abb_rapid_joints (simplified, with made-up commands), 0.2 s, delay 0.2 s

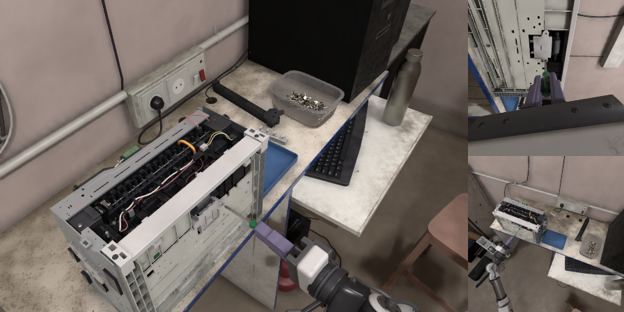R joints 85 11 -122 124 -60 -55 132, 744 149 945, 99 -13 2, 2 25 97, 15. Torso joints 681. Camera 543 493 1521, 44 -57 -70, -80 -60 -1
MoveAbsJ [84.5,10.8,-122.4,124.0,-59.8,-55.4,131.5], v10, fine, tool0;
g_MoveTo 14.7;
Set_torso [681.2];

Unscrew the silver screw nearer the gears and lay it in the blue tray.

MoveAbsJ [84.4,9.9,-121.5,123.5,-59.6,-54.3,131.0], v20, fine, tool0;
g_MoveTo 0.0;
